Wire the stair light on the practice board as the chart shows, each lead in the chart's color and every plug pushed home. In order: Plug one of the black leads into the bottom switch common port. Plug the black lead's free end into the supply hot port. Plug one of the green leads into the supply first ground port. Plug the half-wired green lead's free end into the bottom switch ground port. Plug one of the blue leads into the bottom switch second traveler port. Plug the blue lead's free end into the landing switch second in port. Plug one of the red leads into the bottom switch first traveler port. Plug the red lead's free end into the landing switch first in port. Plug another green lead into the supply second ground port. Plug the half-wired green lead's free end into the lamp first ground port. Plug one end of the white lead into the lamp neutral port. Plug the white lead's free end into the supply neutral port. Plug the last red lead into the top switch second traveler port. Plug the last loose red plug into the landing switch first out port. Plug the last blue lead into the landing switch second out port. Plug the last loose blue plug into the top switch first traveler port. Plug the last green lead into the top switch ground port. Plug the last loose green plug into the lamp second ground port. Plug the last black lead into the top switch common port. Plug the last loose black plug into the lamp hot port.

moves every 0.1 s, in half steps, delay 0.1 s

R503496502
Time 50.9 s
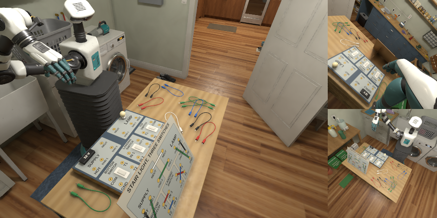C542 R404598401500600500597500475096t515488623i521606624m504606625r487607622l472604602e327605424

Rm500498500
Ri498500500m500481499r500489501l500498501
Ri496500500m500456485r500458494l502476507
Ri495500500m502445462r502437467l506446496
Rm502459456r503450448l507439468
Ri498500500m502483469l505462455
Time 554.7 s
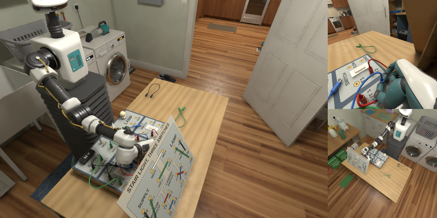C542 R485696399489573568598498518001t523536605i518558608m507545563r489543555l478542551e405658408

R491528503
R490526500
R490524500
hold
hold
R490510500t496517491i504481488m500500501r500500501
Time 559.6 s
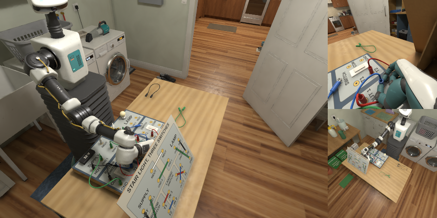C542 R485697398488573568598499518002t521534606i518558608m506545563r490543556l478542551e405659408

R494516505
R494520505
R494522505
hold
hold
hold
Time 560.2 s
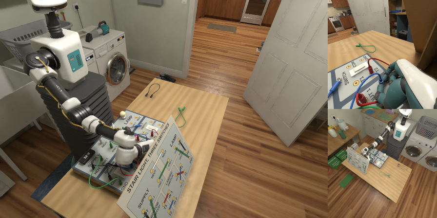C542 R485697398488573568598498518002t521534606i518558608m506545563r490543556l478542551e405658408

hold
R494510505
R494498505
R494494505
R494492505
hold
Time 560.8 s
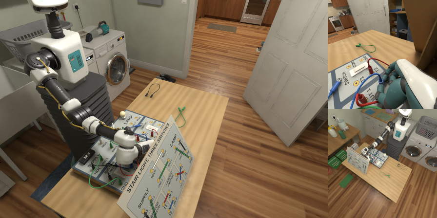C542 R485697398488572568598500518001t521535607i518558609m506545563r490543556l478542551e404659408

Rt500521486i505479485
hold
hold
hold
Rt501520487i505479485
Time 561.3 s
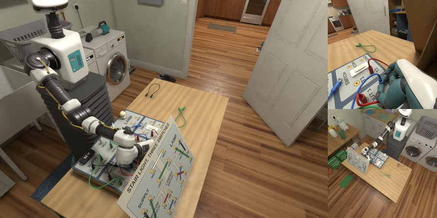C542 R485696398488572568598500518001t520535607i518558609m506545563r490543556l478542551e404660408

Rt500513492i503487491m500500503r500499502l500500501
Rt499502498i501499496m500498507r500498506l501498506
Rt498495500i500506498m500500508r500497509l501498507
Rt498493501i499506499m500500507l501498506
Rt498492501i499506500m500500505r500499505l500499504
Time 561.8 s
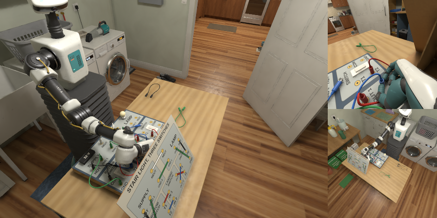C542 R485696399487572568598500518004t518533606i518562607m506544570r490540563l479540557e404660408

Ri500502500m500500502r500500502
Rt499497500m500500501
hold
hold
hold
Rt500500499
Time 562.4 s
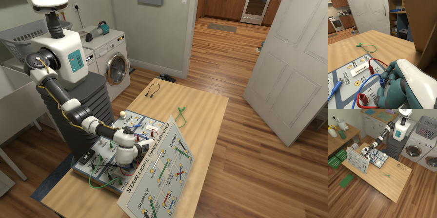C542 R485696399487572568598500518012t517527607i518565607m506544574r490540566l479539560e404660408

R499494502
R500486493t500501500
R501474484
R501456477
R503440475t500501500
R504422481
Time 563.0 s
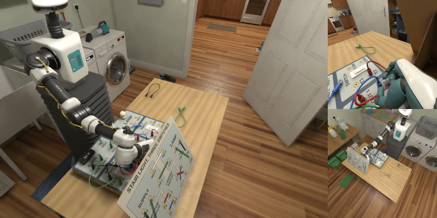C542 R485691395487572568598500518011t517528606i518565607m506544574r490540566l479539560e405656406

R501410488
R491400499503498499500
R484396509506498499500
R480408522500502500500
R478426529490510500500
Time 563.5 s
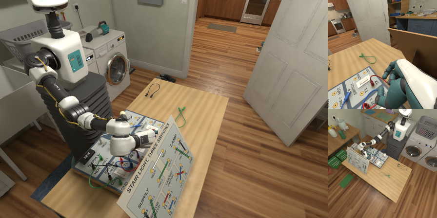C542 R484668392487571569598499519010t517529606i518565607m506544574r490540566l479539560e406650402

R477460523477520499500
R472486505468530500500
R465502476464540502500
R455508450463544504500
R440506432466544508500
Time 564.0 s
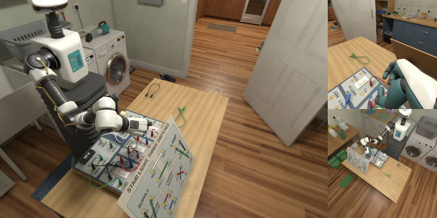C542 R478660393501585553600501496010t517529606i518565607m506544574r490540566l479539560e398663405

R428498424469544510500
R419490420472544512500
R422484427475540512500
R436484444480530511500
R454486464487520508500
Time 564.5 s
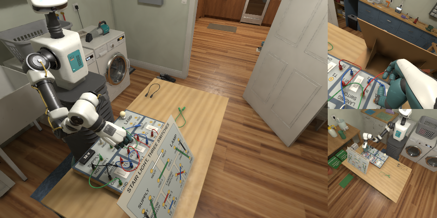C542 R460660371510596525590502456010t517529606i518565607m506544574r490540566l479539560e385669399

R477492484494510505500
hold
hold
hold
B500501500
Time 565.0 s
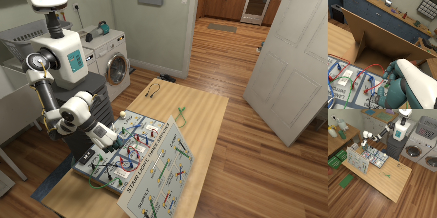C542 R454658366508598518585503448010t517529606i518565607m506544574r490540566l479539560e382668397

B498507500
B496517500
B494527500
B492537500
B490545500
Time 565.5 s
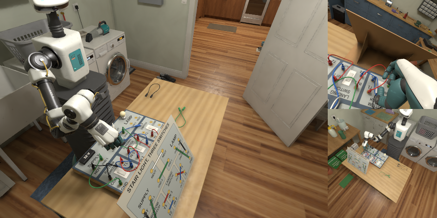C542 R455659372508598519585503448010t517529606i518565607m506544574r490540566l479539560e383668404

B489551499
B488555499
B488557500
B488557500
R498498499 B488555500
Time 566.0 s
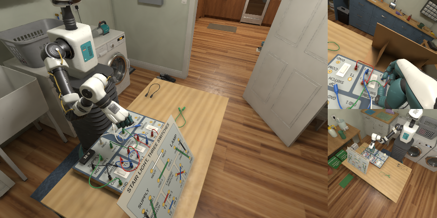C542 R461658400508598518585503448010t517529606i518565607m506544574r490540566l479539560e389668431

B489551500
B490546500
B491537500
B493529500
B496519500
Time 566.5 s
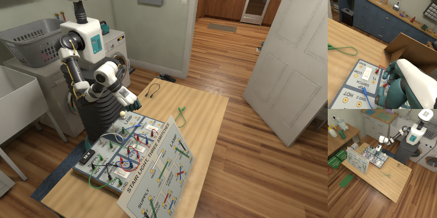C542 R467658427508598518585503448010t517529606i518565607m506544574r490540566l479539560e394668457

hold
hold
hold
hold
hold
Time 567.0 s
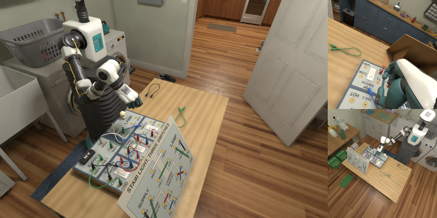C542 R467659430508598518585503448010t517529606i518565607m506544574r490540566l479539560e395668462

hold
hold
hold
hold
hold
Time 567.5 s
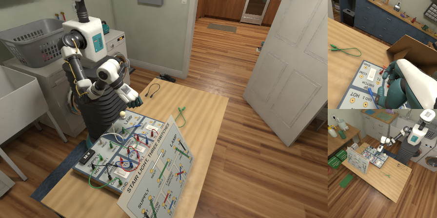C542 R468658431508598518585503448010t517529606i518565607m506544574r490540566l479539560e395668462

hold
R502512504501512498500
R508530503501528498500
R512552503504544498500
R511568505504554498500
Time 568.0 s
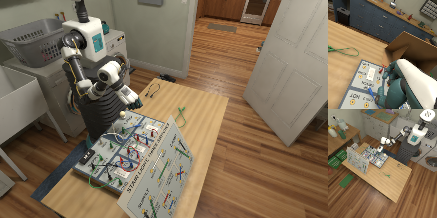C542 R468662431511598518580502440010t517529606i518565607m506544574r490540566l479539560e396671465

R503576509501560496500
R495576514498560496500
R491572513497548498500
R492568512496536499500
R495554507496520499500
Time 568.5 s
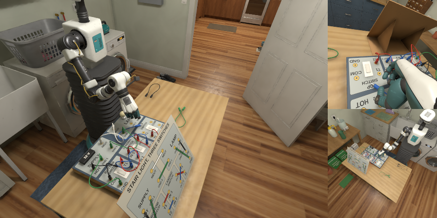C542 R469681432522597512541502409010t517529606i518565607m506544574r490540566l479539560e397683485

R498538503
R498518503
hold
hold
hold
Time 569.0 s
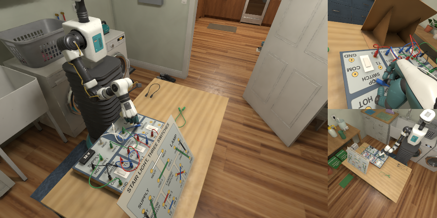C542 R469691433523597508533500406010t517529606i518565607m506544574r490540566l479539560e394687491

hold
R498514489
R494528477501500498500
R495532479
R496526488
R499522497
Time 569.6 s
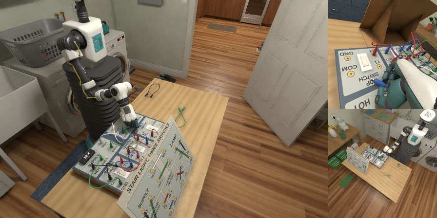C542 R468696429523597509533500406010t517529606i518565607m506544574r490540566l479539560e390687488

R499518502
R499510504
hold
R499502502
Rt500502500i500497499m500500499r500500499l500500499
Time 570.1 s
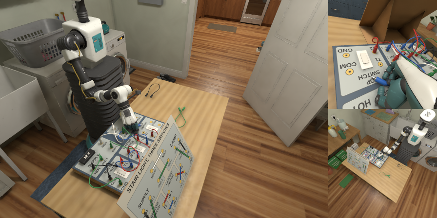C542 R468700428524597508533500406010t517530606i518565607m506544574r490540566l479539560e389688489

Rt500506499i500494498m500500497r500500497l501500497
Rt501512496i502489495
Rt502518492i503485492m500500497r500500497l501501497
Rt502516493i503487494m500500497r500500497l501500497
Ri502487494m500500497
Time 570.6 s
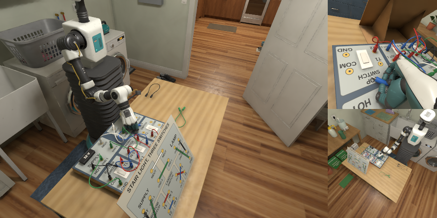C542 R468700428523597509533500406000t518536604i520558605m506544570r490540563l479539556e389688489

Rt501514493m500500497r500500497l500500498
Rt502515491i496487492m500500497l500500498
Ri500485492m500500497r500501497l500500498
Rt503514492m500500497l500501498
hold
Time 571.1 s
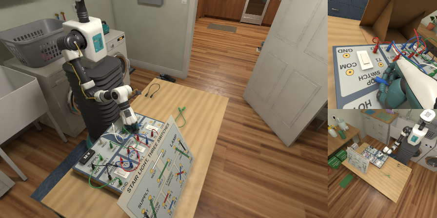C542 R469700428524597508533500406000t518538604i519559606m506544565r490540558l479539553e389688489

Rm500501498r500501498l500501499
R495496504
R496492502
R496480502t501513492r499501499l500501499
R493464500t500509495i502489494m500501499
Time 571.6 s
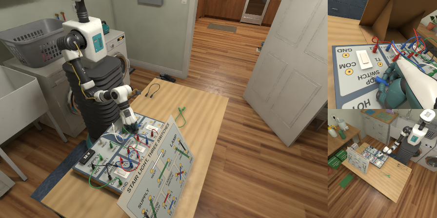C542 R468699428523597509533500406000t519538605i518559607m506545563r490541556l479540552e389688489

R488452497t500504498i501493497l500501499
R483444496i501494497r500502499
R482440495
R478436493t501508497i502492496r500501500
R478436493
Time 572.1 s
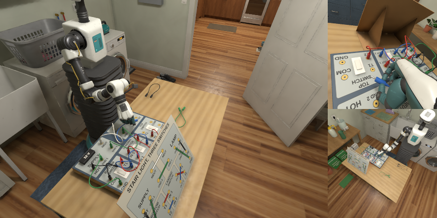C542 R464686426524597508533500406001t518536605i518558607m506546562r490544555l478542550e389686483

R478434493
R477428491
R474428492
R477438494
R483452496
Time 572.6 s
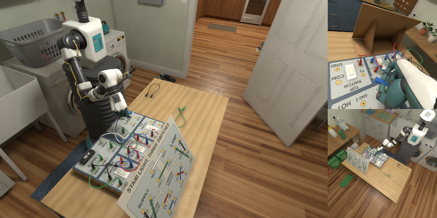C542 R458669423523597508533500406001t518536605i520558607m506546562r490543556l478542550e389680473

R491472499
hold
hold
hold
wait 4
R517490507493490500500
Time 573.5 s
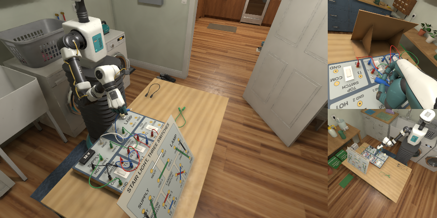C542 R457665423523597508533500406001t518536605i520558607m506546562r490543556l478542550e389677469

R536480510487480498500
R554470510477468499500
R562466509468460500500
R559468506462460503500i500491495m500500501
R549470502456462504500t502510496i501489494
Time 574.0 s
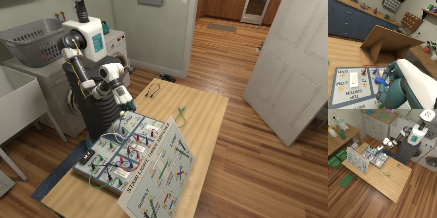C542 R467660424523597498553486416001t518536605i520558607m506546562r490543556l478542550e398676474

R539472495454466507500t502512494i502488493
R532478493453468512500t502514493i503486492
R526484491452470513500t502516491i503485490
R521488487451474515500t502517490i504483489
R516496487450476519500
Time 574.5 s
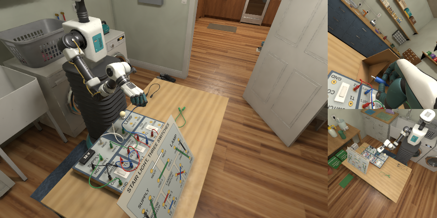C542 R478654421520592465577463449000t519537605i519558607m506546563r490543556l478542550e405676480

R512502486451478522500
R507512486453480526500
R505520486455480527500
R502532489455480530500
R498544492459480532500
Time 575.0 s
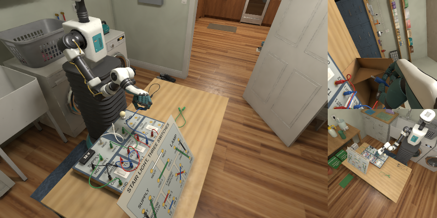C542 R481656415513572432593467483000t519537605i518558607m506546563r490543556l478542550e404679485

R495562497462480534500t501515492i503485490
R493578500466480535500t501510495i503488493m500500499
R491584503475484529500t500506498i501492495r500500499
R491580503485490521500
R495562504492494512500i498492495
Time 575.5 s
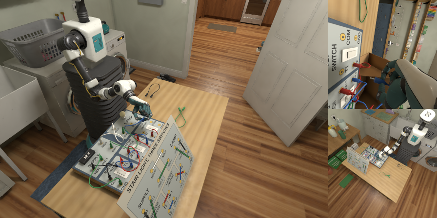C542 R480673412509549414600494507000t518537606i522558607m506546562r490543555l478542550e396686491

R498538503
R499516502
hold
hold
hold
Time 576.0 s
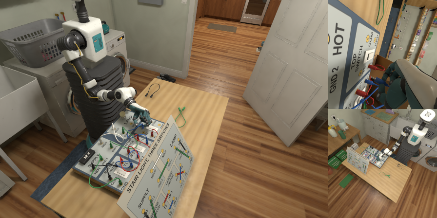C542 R479683412509547412600500510001t518536606i518558607m506546562r490543555l478542550e392688493

R501514503
R501532503499500502500
R501532503
R499518502500500500500
hold
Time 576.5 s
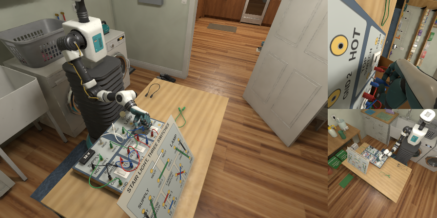C542 R479689412508547412600500510001t518536606i518558607m506546562r490543555l478542550e391689494

hold
R501496503
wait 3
R499498502t501506497i501493496m500500501r500500501
R499500502
R499502502i501494496
R499502504t501506498
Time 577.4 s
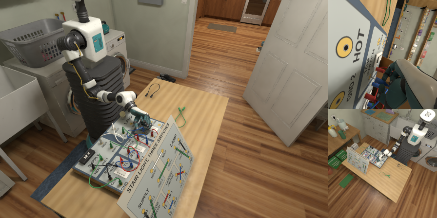C542 R479690412508547412600500510001t518536606i518558607m506546563r490543556l478542550e390689494

R499502504
Rt501505498i501494497
hold
hold
R499498504504500501500
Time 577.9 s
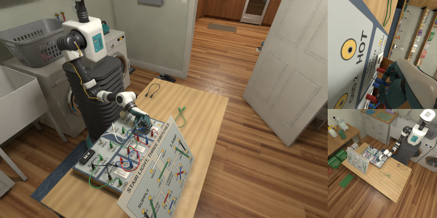C542 R479691412508547412600500510001t518536606i518558607m506546563r490543556l478542550e390689494

R497498508506500502500t501507497i501493496
R497498508506500502500t502508496i502492495
R499498509507500500500t502510495i502490494
R499498509507500500500t502511495i502489494
R497500508507500500500t502512494i503488493
